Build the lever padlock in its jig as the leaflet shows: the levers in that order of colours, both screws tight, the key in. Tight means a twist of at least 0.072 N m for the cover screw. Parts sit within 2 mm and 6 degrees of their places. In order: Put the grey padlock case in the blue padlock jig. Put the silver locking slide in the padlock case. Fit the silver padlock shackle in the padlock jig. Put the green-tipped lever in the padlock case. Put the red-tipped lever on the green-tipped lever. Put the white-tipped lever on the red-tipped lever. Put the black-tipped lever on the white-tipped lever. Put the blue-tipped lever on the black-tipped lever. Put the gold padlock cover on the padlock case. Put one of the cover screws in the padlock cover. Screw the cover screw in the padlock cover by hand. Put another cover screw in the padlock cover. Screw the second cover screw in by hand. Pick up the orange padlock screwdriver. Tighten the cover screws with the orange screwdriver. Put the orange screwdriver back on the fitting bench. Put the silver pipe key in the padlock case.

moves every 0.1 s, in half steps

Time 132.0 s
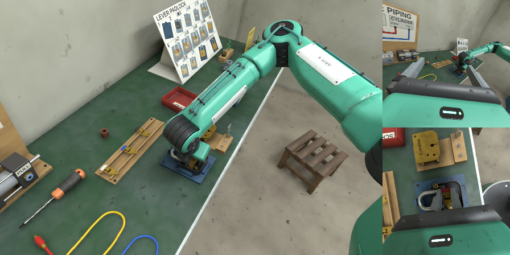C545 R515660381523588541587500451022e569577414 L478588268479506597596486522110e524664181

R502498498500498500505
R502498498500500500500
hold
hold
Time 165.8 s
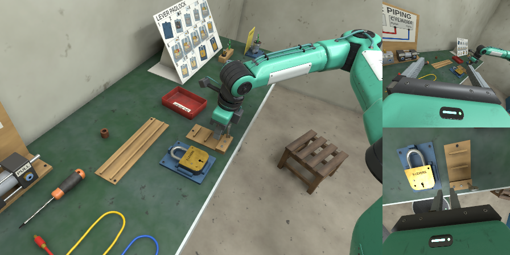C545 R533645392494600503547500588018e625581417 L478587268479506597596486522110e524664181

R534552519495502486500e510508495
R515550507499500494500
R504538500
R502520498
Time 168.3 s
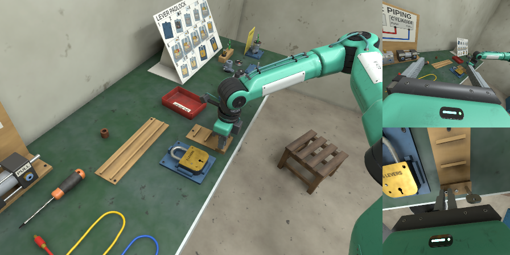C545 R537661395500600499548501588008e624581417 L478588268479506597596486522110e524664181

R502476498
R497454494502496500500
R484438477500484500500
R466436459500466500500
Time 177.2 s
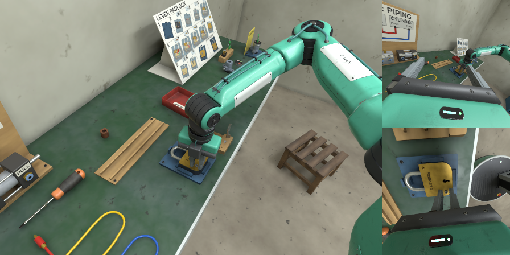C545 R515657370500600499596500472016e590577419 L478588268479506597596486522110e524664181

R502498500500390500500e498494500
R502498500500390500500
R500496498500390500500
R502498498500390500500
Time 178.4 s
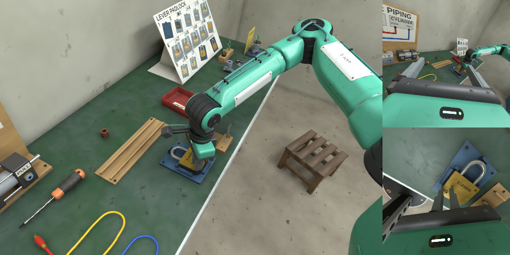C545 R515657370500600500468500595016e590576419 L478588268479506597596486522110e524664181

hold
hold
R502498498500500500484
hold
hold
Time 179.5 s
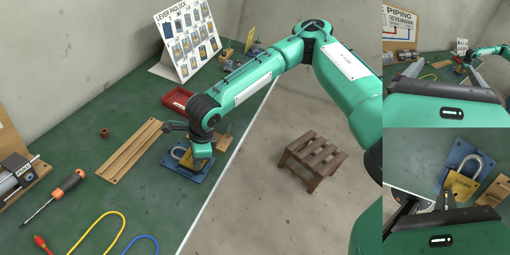C545 R515657370500600500497500600007e590576419 L478588268479506597596486522110e524664181

R502498498500610500500
R502498498500610500500
R502498498502610500500e494500499
R502498498500610500500
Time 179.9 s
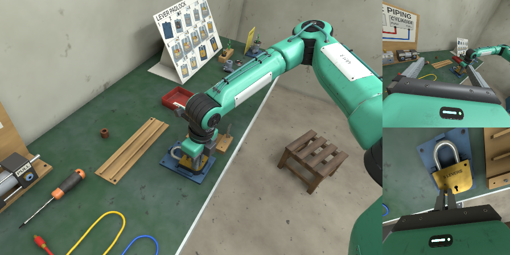C545 R515657370500600500570500572007e590577419 L478588268479506597596486522110e524664181

R502498498500610500500
R502498498500608498500e496498500
R502498498500610498500
R502498498502610500500
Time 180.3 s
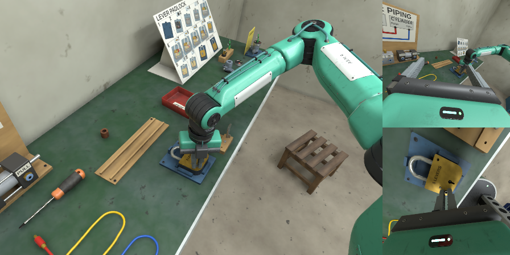C545 R515657370500600499600500501007e591577419 L478587268479506597596486522110e524664181

R502498498502612500500
R502498498500610500500e496500498
R500498498500610500500
R500498498500610500500
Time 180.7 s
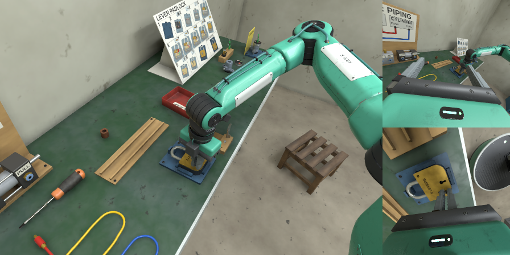C545 R515657370500600499571500430007e591577419 L478588268479506597596486522110e524663181

R500498498500612500500e496500498
R502498498500612500500
R502498498500608500500
R502498498500610500500
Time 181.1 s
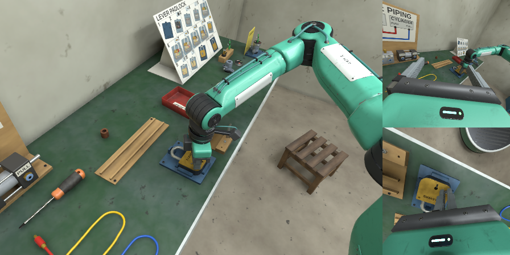C545 R515657370499600499499499400007e591578419 L478588268479506597596486522110e524664181

R502498498500610500500e496498498
R502498498500612500500
R502498498500610500500
R502498500500610500500
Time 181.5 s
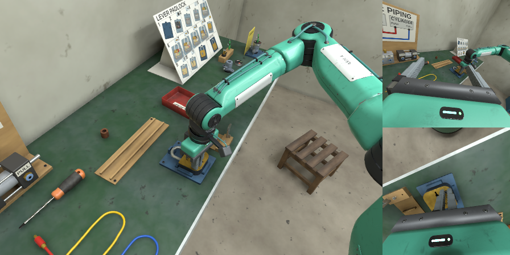C545 R515657370499600500428499431007e591578419 L478588268479506597596486522110e524664181

R502498500500610500500e494498499 Le498500500
R502498498500610500500
R502498498502612500500
R502498498502610500500
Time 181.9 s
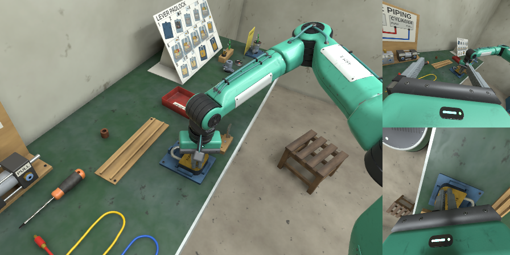C545 R515657370500600500400500503007e591578419 L478588268479506597596486522110e524664181

R502498498500602500510
R502498498500566500508e496498498
R502498498500526500500
R500496498
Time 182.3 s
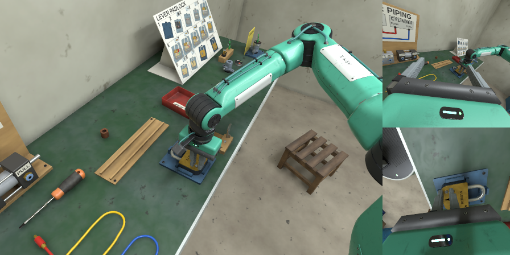C545 R515657370500600500413500550015e591578419 L478587268479506597596486522110e524663181

R500498498500492500500
R500498498500456500500
R502498498500416500500
R502498498500394500500e498496500 Le498500500
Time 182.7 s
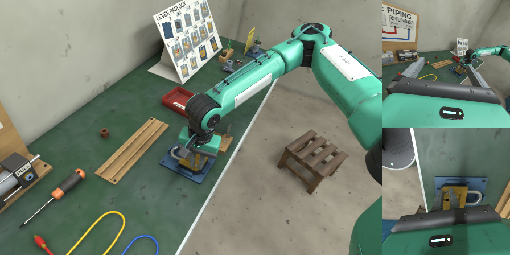C545 R515657370500600500402500522015e591579419 L478588268479506597596486522110e524663181

R502498498500390500500
R500496498500390500500
R502498498500392500500
R502498498500392500500e498496498
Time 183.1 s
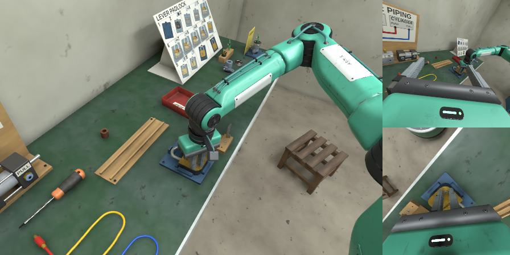C545 R515657370500600500416500446015e591578419 L478588268479506597596486522110e524663181

R502498498500390500500
R500498498500388500500
R502498498500390500500e498496498
R502498498500390500500
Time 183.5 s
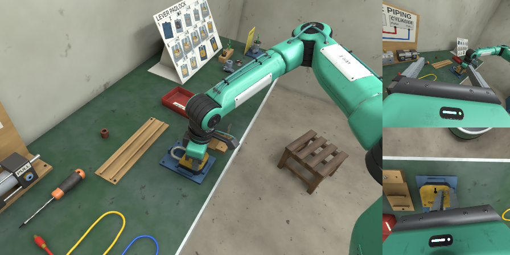C545 R515657370500600500479500402015e591578419 L478588268479506597596486522110e524663181

R502496498500390500500
R502498498500390500500e496496498
R502498500500388500500
R502498498500388500500
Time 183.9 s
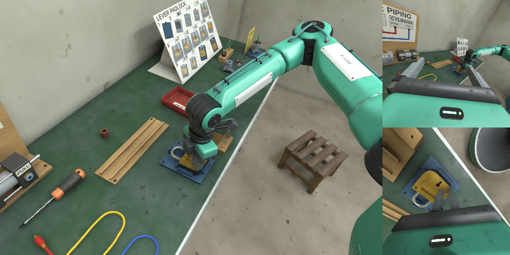C545 R515657370499600499556500417015e591577419 L478588268479506597596486522110e524664181

R502498498500390500500
R502498498500390500500e494492499
R502496498500390500500
R500496498500390500500
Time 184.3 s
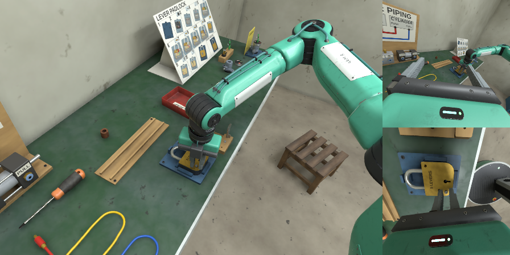C545 R515657370500600499598500482015e590576419 L478588268479506597596486522110e524663181

R502498498500390500500
R502498498500390500500
R502498498500392500500e494494499
R502498498500392500500
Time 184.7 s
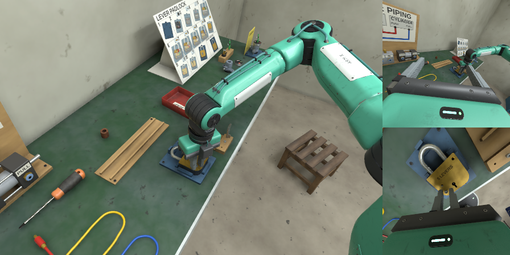C545 R515657370500600499582500558015e590576419 L478588268479506597596486522110e524664181

R500498498500392500500
R502498500500390500500
R502498500498388500500e496494498
R502498498498388500500
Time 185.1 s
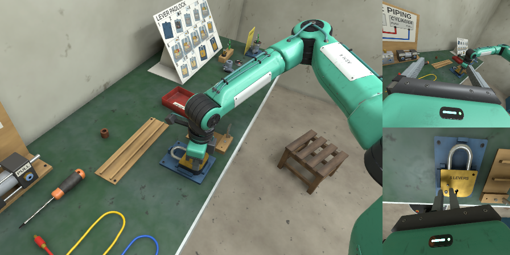C545 R515657370501600500517500599015e590576419 L478588268479506597596486522110e524664181

R500496498500396502500
R500498498500434502500
R502498498500474500500
hold
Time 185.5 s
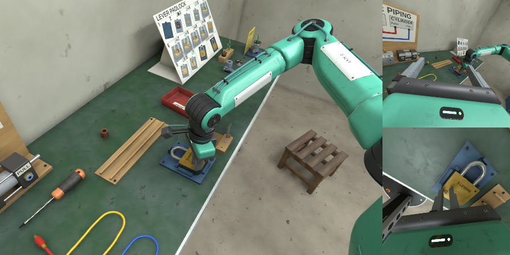C545 R515657370500600500468500595015e590576419 L478588268479506597596486522110e524664181

hold
R502498498500500500485
hold
hold
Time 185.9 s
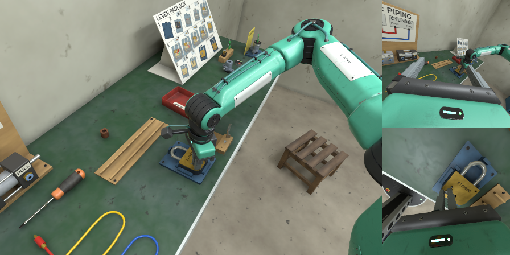C545 R515657370500600500467500595007e590576419 L478588268479506597596486522110e524664181

hold
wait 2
R502498498500544500500
R502498498500590500500e496500498
R502498498502610500500
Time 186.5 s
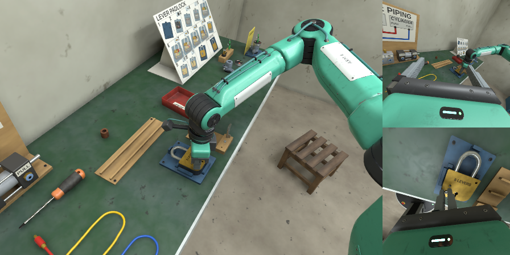C545 R515657370500600499507501600007e590576419 L478588268479506597596486522110e524664181

R502498498502610500500
R502498498500610500500e498500500
R502498498500610500500
R502498498502610500500
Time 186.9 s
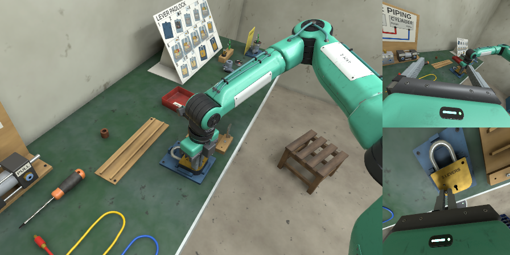C545 R515657370500600499576500565007e590576419 L478587268479506597596486522110e524663181

R502498498502610500500e498498500
R502498498500610500500
R500498498500610500500
R500498498500610500500
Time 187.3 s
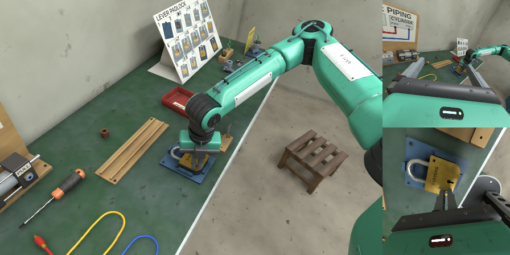C545 R515657370500600499600500491007e590577419 L478588268479506597596486522110e524664181

R500498498500610500500e498500500
R502498498500610500500
R502498498500610500500
R502498498500608500500e496500498
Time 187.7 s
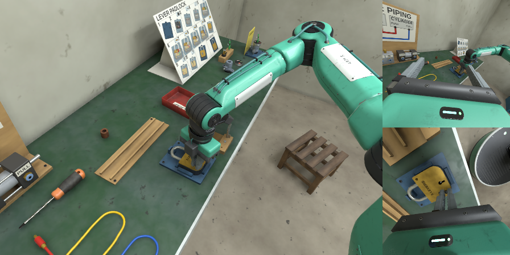C545 R515657370499600499563500422007e591577419 L478588268479506597596486522110e524664181

R502498498500610500500
R502498498500608498500
R502498498500612498500
R502498498502610500500e494500499
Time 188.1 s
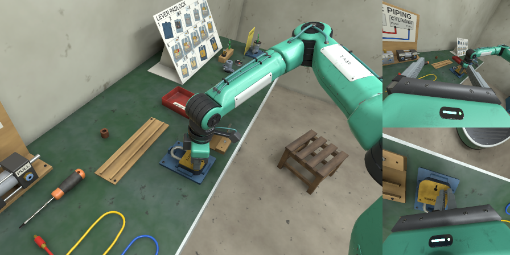C545 R515657370500600499488499401007e591578419 L478588268479506597596486522110e524664181

R502498498502608500500
R502498498500608500500
R502498498500610500500e498500498
R502498498500610500500
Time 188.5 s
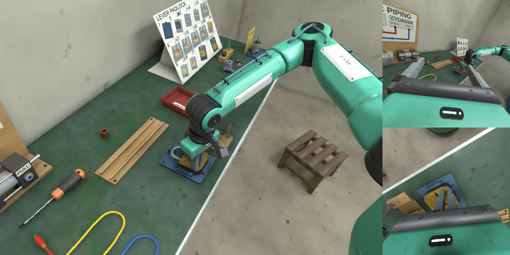C545 R515657370500600500421499438007e591578419 L478588268479506597596486522110e524664181

R502498498500610500500
R502498498500610500500
R502498498502610500500e492498497
R502498498502610500500
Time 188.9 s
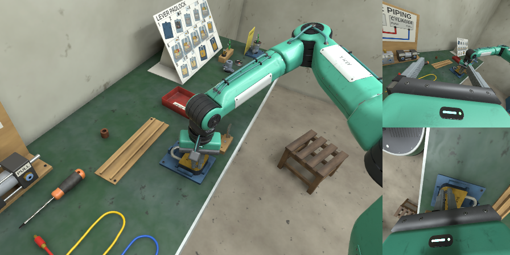C545 R515657370500600500401500513007e591579419 L478588268479506597596486522110e524664181

R502498498500602500510
R502498498500566500508
R500498498500518500500
R500498498500460500500
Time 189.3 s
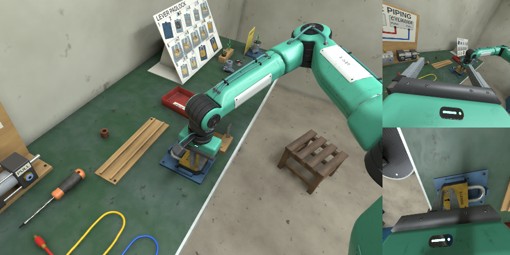C545 R515657370500600500411500546015e591579419 L478588268479506597596486522110e524664181

R500498498500416500500e496496498
R502496498500394502500
R502496498500390502500
R502498498500388500500e496496498
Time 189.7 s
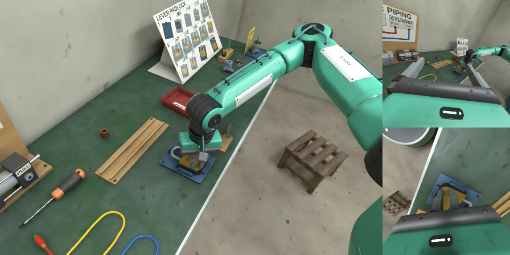C545 R515657370499600500404499473015e591579419 L478588268479506597596486522110e524664181

R502498498500390500500
R500498498500390500500
R502498498500390500500e496496498
R502498498500390500500
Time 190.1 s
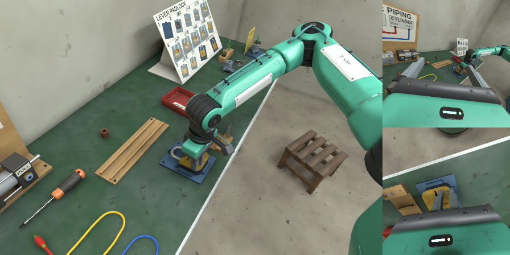C545 R515657370499600499452499412015e591578419 L478588268479506597596486522110e524664181

R502496498500390500500
R502498498500392500500
R502498498500390500500e496494498
R502498498500388500500
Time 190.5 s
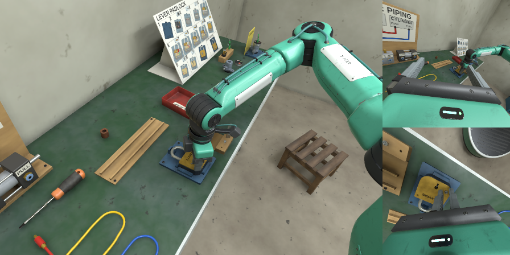C545 R515657370500600499529499404015e591578419 L478588268479506597596486522110e524664181

R500498498500390500500
R502498498500392500500
R502498500500390500500e494494499
R502496500500390500500
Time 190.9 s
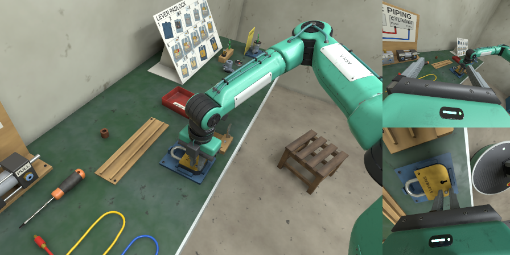C545 R515657370500600499588499453015e591577419 L478587268479506597596486522110e524664181

R500496498500390502500
R502498498500390500500
R502498498500390500500e494496499
R502498498500390500500
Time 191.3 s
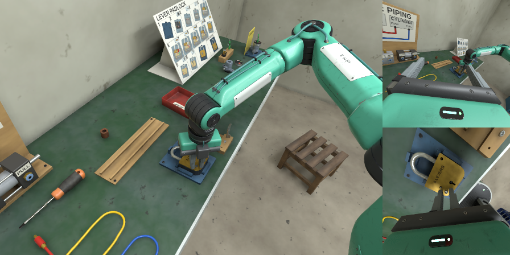C545 R515657370500600499595500531015e590577419 L478588268479506597596486522110e524664181

R502498498500390500500
R502498498500390500500e494498499
R500498498500390502500
R500498498498390502500
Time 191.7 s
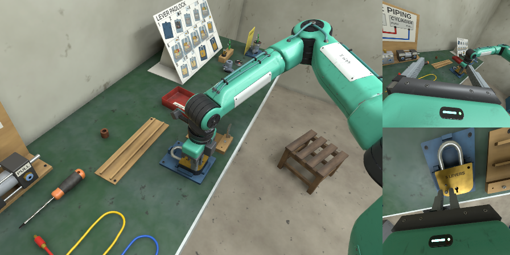C545 R515657370500600500545500590015e590576419 L478588268479506597596486522110e523664181

R502498498500392500500e494494499
R502498500500390500500
R502496498500398500500
R502498498500434500500
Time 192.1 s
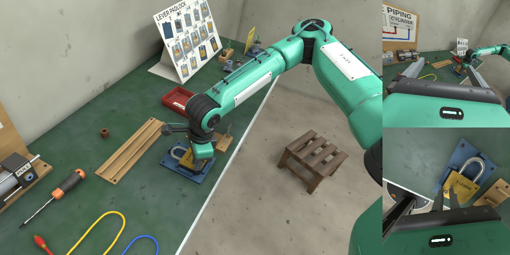C545 R515657370500600500472500596015e590576419 L478588268479506597596486522110e524664181

hold
R502498498500496500500
hold
R502498498500500500485
hold
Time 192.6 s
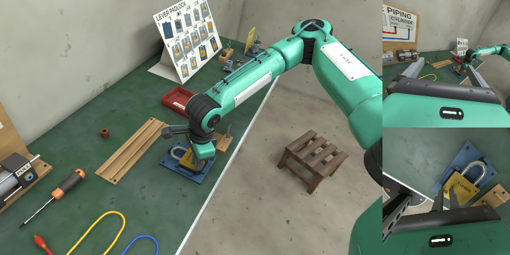C545 R515657370500600500468500595008e590576419 L478588268479506597596486522110e524664181

hold
hold
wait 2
R500498498500544500500
R502498498500588500500e498496500
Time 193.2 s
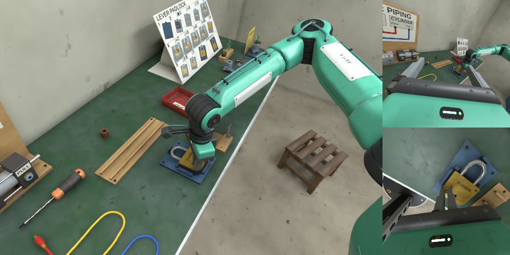C545 R515657370500600500478500598007e590576419 L478588268479506597596486522110e524664181

R502498498500610500500
R502498498502610500500
R502498498502610500500
R502498498500608500500e496496498
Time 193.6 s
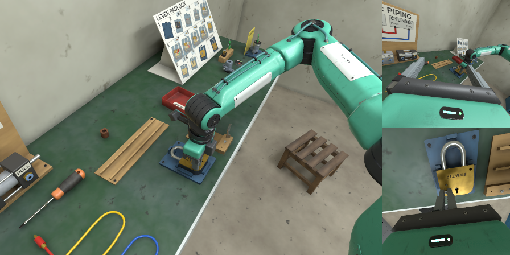C545 R515657370500600500554500584007e590577419 L478588268479506597596486522110e524664181

R502498498500610500500
R502498498502610500500
R502498498502608500500
R502498498500610500500
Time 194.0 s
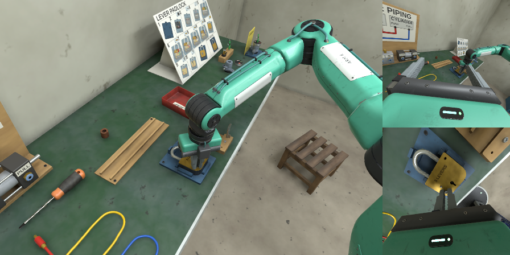C545 R515657370500600500598500520007e590577419 L478588268479506597596486522110e524664181

R502498498500610500500e496498498
R502498498500610500500
R502498498500610500500
R502498498500610500500
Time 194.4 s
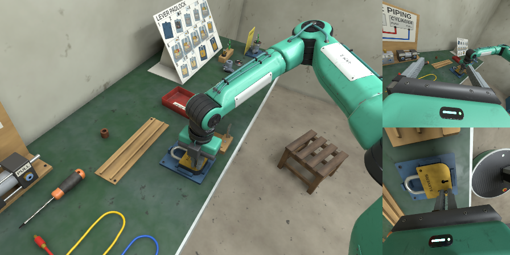C545 R515657370500600499583500445007e591577419 L478588268479506597596486522110e524664181

R502498498500610500500
R502498498500610500500e496498498
R502498498500610500500
R502498498500612498500
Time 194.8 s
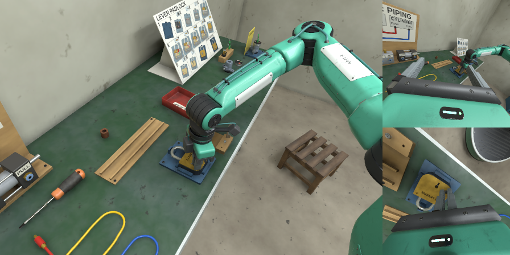C545 R515657370499600499519499402007e591577419 L478588268479506597596486522110e524663181

R502498498500612498500
R502498498500610500500e496500498
R502498498502608500500
R502498498502608500500
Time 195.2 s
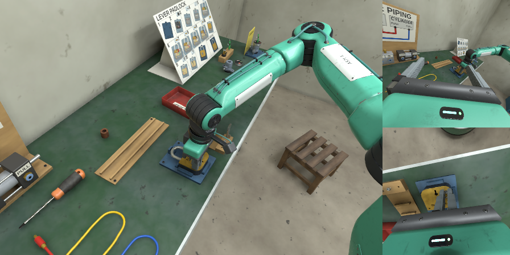C545 R515657370499600500443499418007e591578419 L478588268479506597596486522110e524663181

R502498498500610500500e496500500 Le498500500
R502498498500610500500
R502498498500610500500
R500498498500610500500
